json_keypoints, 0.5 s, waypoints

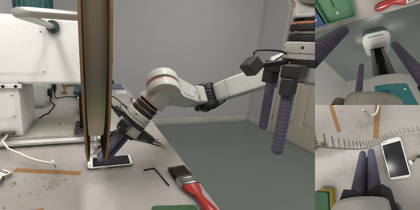R 731 -204 62, 64 0 -77, 38 -87 32, 8. L 428 72 214, 0 0 -100, 0 -100 0, 116. Camera 754 365 355, -27 -93 -25, -96 27 5
{"right": {"points": [654.5, -203.7, 153.9, 725.8, -191.5, 57.1, 736.6, -215.8, 66.1]}, "left": {"points": [427.9, 72.2, 334.2, 428.0, 4.1, 214.2, 427.9, 140.1, 214.1]}}

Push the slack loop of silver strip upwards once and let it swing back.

{"right": {"points": [652.2, -202.7, 156.3, 725.6, -194.1, 61.2, 733.4, -211.9, 67.9]}, "left": {"points": [429.3, 71.4, 333.5, 429.2, 3.4, 213.6, 429.2, 139.4, 213.5]}}
